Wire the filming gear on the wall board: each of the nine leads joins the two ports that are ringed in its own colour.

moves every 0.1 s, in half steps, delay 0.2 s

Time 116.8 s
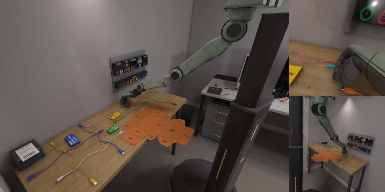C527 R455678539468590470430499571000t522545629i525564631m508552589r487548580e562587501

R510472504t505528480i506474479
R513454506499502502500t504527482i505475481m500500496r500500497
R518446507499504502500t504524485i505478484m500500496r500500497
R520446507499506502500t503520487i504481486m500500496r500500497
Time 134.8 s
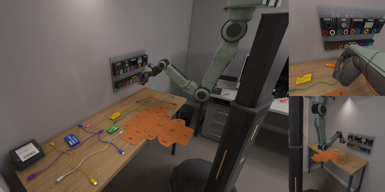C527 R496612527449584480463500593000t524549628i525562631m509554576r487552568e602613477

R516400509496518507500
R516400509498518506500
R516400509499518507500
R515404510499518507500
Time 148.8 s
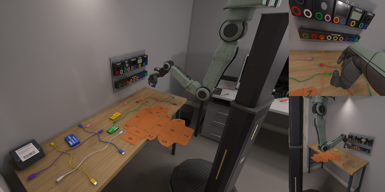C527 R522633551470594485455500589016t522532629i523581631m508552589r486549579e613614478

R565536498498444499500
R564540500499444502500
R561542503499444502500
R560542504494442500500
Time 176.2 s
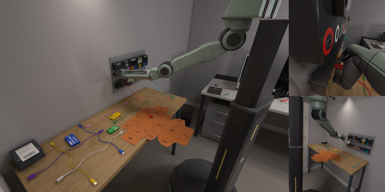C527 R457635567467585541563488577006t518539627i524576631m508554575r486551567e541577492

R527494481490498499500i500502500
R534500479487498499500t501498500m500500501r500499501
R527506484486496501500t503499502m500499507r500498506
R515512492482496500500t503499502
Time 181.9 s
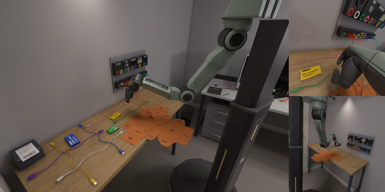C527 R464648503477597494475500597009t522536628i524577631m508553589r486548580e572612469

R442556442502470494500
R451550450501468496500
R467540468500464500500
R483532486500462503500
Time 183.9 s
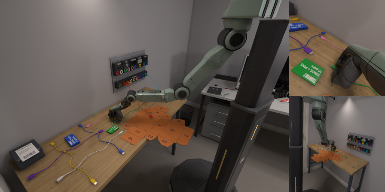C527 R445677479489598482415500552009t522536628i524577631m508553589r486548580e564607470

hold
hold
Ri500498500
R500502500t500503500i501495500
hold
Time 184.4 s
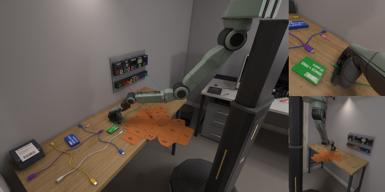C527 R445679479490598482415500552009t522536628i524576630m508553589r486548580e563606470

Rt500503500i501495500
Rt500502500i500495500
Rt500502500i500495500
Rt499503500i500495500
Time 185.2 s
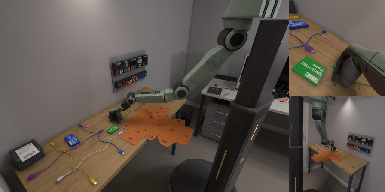C527 R445679479489598482415500552000t522541628i525567631m508553589r486548579e563606470

R504482498t502517492i502484490m500500496r500500497
R513466498500496500500t502513495i501487493m500500496r500500497
R531474495500490500500t503509496i502490494m500500496r500500497
R546498492500486500500t503510496i502489494m500500496r500501497
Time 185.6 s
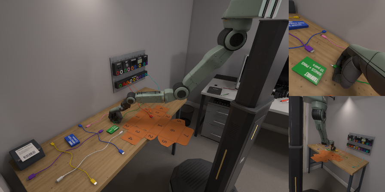C527 R446676479490598482414500552000t521542627i525567630m508553584r486549575e566608470

R534518495t504512495i503487493m500500496r500501497
R511528499498496499500t503514493i503485491r500501497
R500520500t502513494i501486492m500500497r500501497
Rt502508496i499491494m500500497r500501497
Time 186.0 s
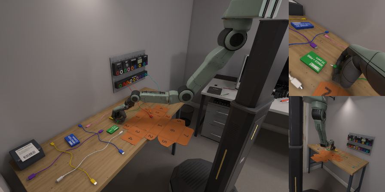C527 R453677478491598482411500545000t523542628i528566631m508553579r486550571e572612470

Rt502506497i499492495m500501497
Rr500502498
R502500501i500493496
hold
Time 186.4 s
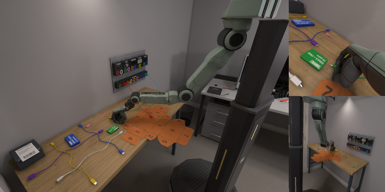C527 R453678478491598481411501545000t522541628i525566631m508554576r486551568e572612470

hold
hold
R500500500
hold
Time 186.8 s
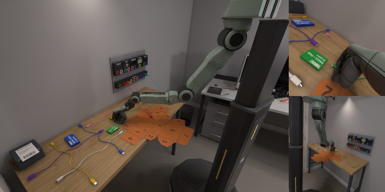C527 R453679478491598481411501545000t523541628i525566630m508554575r486552567e572612471

hold
Rt501506498i501495497
Rt500502499i500498499
Rt500499500i500501500
hold
Rt500499500i500501500
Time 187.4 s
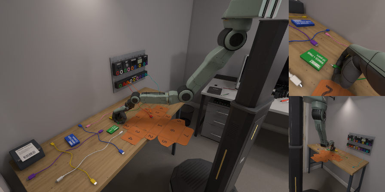C527 R453679478491598481411501545001t522541628i525567631m508554575r486552567e572612471

Rt500499500
Rt500497500i499503500
Rt500493501i499509499m500499504r500498504
Rt500495500m500498508r500498506
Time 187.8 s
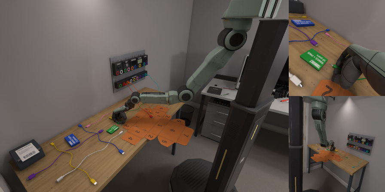C527 R453679478491598481411501545004t522539628i524569631m508554575r486552567e572612471

Rt500498501i499505500m500499510r500499506
R502498501t500501500m500499508r500499507
R503484503499506502500t500502500m500500506r500499506
R505474504497512503500r500498505
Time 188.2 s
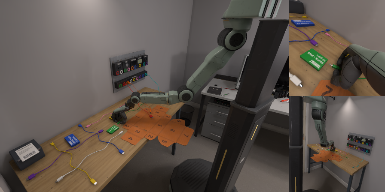C527 R453678478491598481411501545011t522535629i523577631m508552585r486550574e572612471

R512480505495520503500m500501503r500499503
R515490507492528503500
R515494507492530506500r500500501
R515496507492530506500
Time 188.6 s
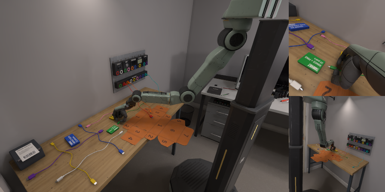C527 R455674479486597479418501558010t522536628i523577631m508552589r486548579e576614470

R516498509492532506500
R516498509493532508500
R515496507495532509500
R515494507495532509500
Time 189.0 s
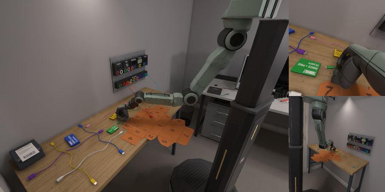C527 R458673481475594478435501576009t522536628i523577631m508553590r486549579e581617468

R516496509495532509500
R515496507495530509500
R513498506495528509500
R512498505496524507500
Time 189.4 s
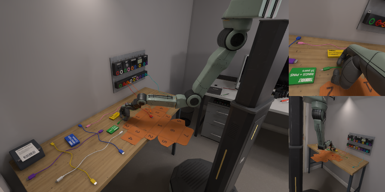C527 R461672483463591481455500589009t522536628i523577631m508553590r486549579e585619466

hold
R502500501500504500500
hold
hold
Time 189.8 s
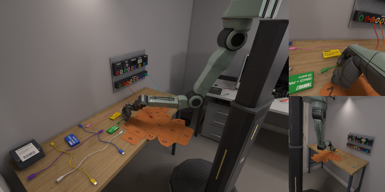C527 R462672484458589484465500594009t522536628i523577631m508553590r486549579e586619465

hold
hold
R501498498
hold
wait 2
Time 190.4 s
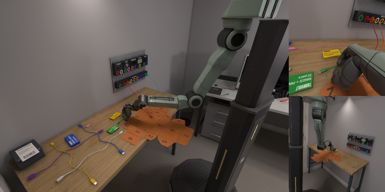C527 R462672484458590484465500594009t522536628i523577631m508553590r486549579e586619465

R496502499500488500500t500503500i501496500
R491502498500476500500t500501500i500498499
R490504499500468500500t500507498i501493497m500500497r500500498
R489506498500464500500t500501500i500498500m499500500r500500501
R489506498499462502500t500501500i500498500r501500500
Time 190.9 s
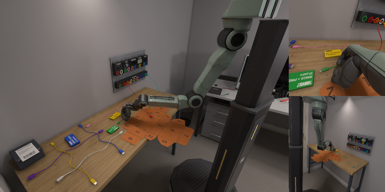C527 R461672483461590480454500589007t522538628i524574630m508553590r486549579e587620467

R487504497499462502500t501506497i501493497m500500498r500500498
R486504498500462500500t500500501i500501501m500500501r500500501
R486504498500462500500r500500501
R486504498499462502500
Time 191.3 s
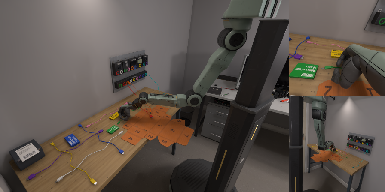C527 R458673482468590469431500572000t523543627i525568628m508553588r487549578e585619470

R487506497499464502500
R489508498500466500500
R491514498500472500500
R494518498500484500500
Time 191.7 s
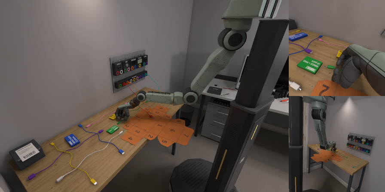C527 R456675481478590461413500550003t522540629i524572631m508553590r487549580e579616475

R500522500
R502514501
hold
hold
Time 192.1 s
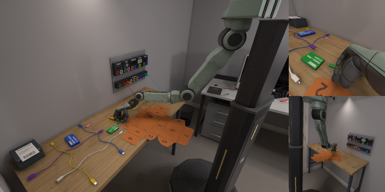C527 R455679481482590459409500540003t523540628i524572631m508553590r487549580e577614476

Rt499503500i500496500
Rt499505500i500495500
Ri500495500
Rt500504500i501495500
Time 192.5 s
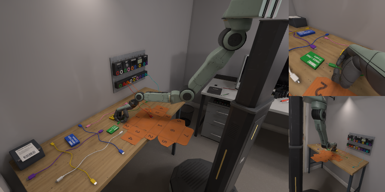C527 R455679481482590459409500541000t523543628i524570631m508553590r487549580e577614476

Ri501495500
Rt500503498i501495497m500500499
Rt502515491i503485490m500500497r500500497
Rt504525483i506476481m500500496r500500496
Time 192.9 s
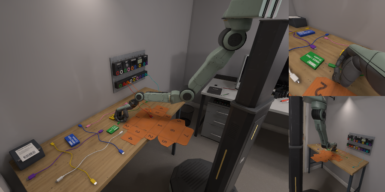C527 R455678481482590459409500541000t523545629i525567632m508552590r487549580e577614476

R502492501t504528480i506473478m500500496
R503472505t505529480i507472478m500500496r500500496
R496450499500504500500t503525484i506474480m500500496
R482436481498510499500t502518490i504481487m500500496r500500497
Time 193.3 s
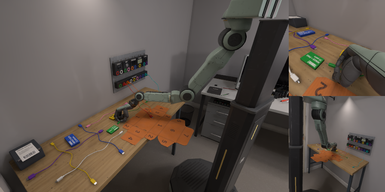C527 R455676481482590459409500541000t524550625i525563629m508553585r487549575e578615476

R466434460497516500500t501514493i503484490m500500496r500500497
R452444440499522502500t502516492i504482489m500500496r500501497
R447454430500526500500t502519488i504479485m500500496r500501497
R444452427499526502500t503523485i505476482m500500497r500501497
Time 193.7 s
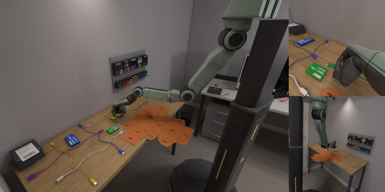C527 R448663473477589461414501551000t524550627i525564631m508553580r487549571e575614472

R446444432499526502500t504526482i507474479m500501497
R453436438499526502500t504527481i507473478r499501498
R465424449497526503500r499502499
R480412465496524505500
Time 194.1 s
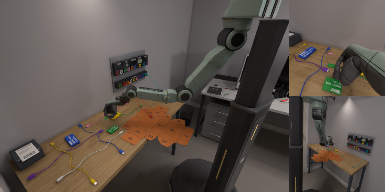C527 R436651459469589465426501568000t524550627i525563631m508554576r487550568e565608463

R496402483495522506500
R507400498495518506500
R515400507496516505500
R516400509496514505500
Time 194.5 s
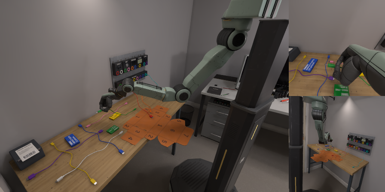C527 R434629454459586469439500579000t524550627i525563631m508554575r486552568e562605459

R516400509496514505500
R518400510496514505500
R518400510496514505500
R518402510498514506500
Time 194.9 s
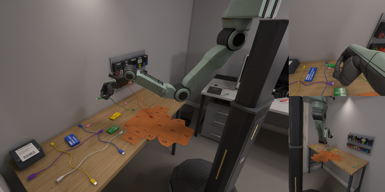C527 R437607456452583471449500586000t524550627i525563631m508554575r486552568e559603457

R518400510498514506500
R518400510496514505500
R516402509498514506500
R516404509498514506500
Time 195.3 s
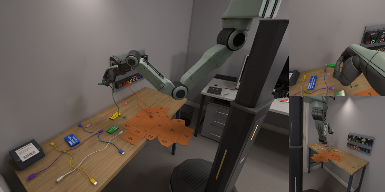C527 R441585458445579475459501591000t524550627i525563631m508554575r486552568e553597455

R515418507499510504500
R510438506500508503500
R506464505t504525482i507473479r500500499
R502484501500502500500t503522486i506476483m500501499r500501498
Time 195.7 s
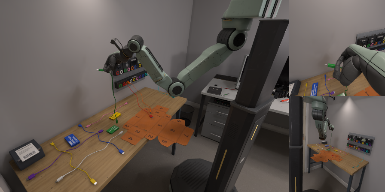C527 R444567460439577479468500595000t524550627i525563631m508554575r486552568e547591453

Rt502518489i504480486m500501497r500501497
Rt502515491i504483488r500501498
Rt501513493i503485490m500500499
Rm500500501r500500501
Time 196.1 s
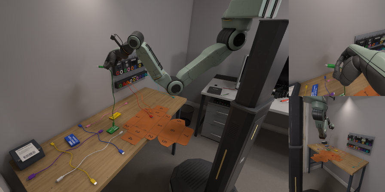C527 R444565460439577480469500595000t524550628i525563632m508555573r486552565e546589453

Rm500500502
hold
Rr500500501
Rm500499501
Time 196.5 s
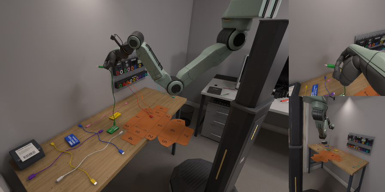C527 R444565460439577480469500595000t524549628i526563632m508555574r486552566e546589453

hold
hold
hold
hold
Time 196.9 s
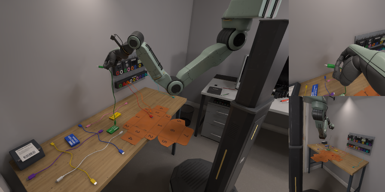C527 R444565460439577480469500595000t524549628i526563632m508554575r486552567e546589453

hold
hold
hold
hold
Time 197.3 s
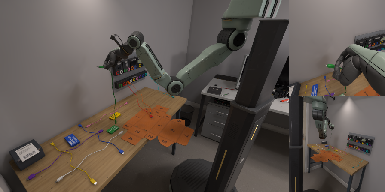C527 R444565460439577480469500595000t524549628i526563632m508554575r486552567e546589453

hold
hold
hold
hold
